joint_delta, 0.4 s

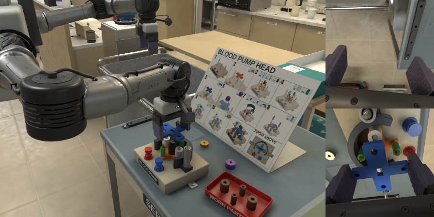R joints 107 79 -113 112 91 -83 -67, 429 -448 136, 0 0 -100, -98 -17 0, 83. L joints 97 14 -84 89 96 -98 75, 520 -8 250, 0 0 -100, 0 -100 0, 94. Torso joints 323. Base. Camera 156 -1045 563, 33 81 -48, 92 -38 -1

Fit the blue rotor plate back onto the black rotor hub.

R469495491494482534502490 B500500500
